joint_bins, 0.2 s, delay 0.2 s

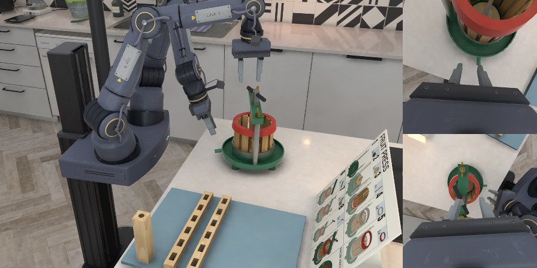R joints -52 43 -53 54 14 99 80, 508 -65 321, 0 0 -100, -94 -33 0, 45. L joints -46 33 2 113 -48 48 93, 381 -27 104, 37 7 -93, 19 -98 1, 35. Torso joints 578. Base. Camera 643 -1261 789, -21 85 -49, 97 23 -1

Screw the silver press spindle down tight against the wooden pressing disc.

123 115 124 142 119 124 123 104 134 114 127 134 131 130 116 82 128 128 128 128
